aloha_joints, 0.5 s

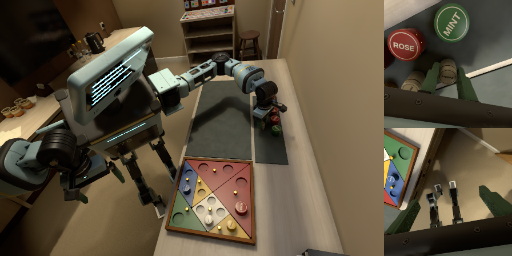R joints 154 35 -88 109 122 -99 78, 413 -129 274, 0 0 -100, 0 -100 0, 110. L joints 110 102 -82 103 92 -85 15, 347 605 40, 0 0 -100, 24 -97 0, 31. Torso joints 330. Base. Camera 829 62 767, -67 23 -70, 48 86 -17
[1.916, 1.777, -1.438, 1.801, 1.598, -1.477, 0.267, 0.28, 2.689, 0.605, -1.541, 1.906, 2.122, -1.735, 1.357, 1.00, 0.330, 0.000, 0.000, 0.000]

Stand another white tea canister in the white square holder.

[1.957, 1.735, -1.268, 1.866, 1.637, -1.679, 0.381, 0.20, 2.688, 0.605, -1.541, 1.906, 2.122, -1.735, 1.357, 1.00, 0.330, 0.000, 0.000, 0.000]
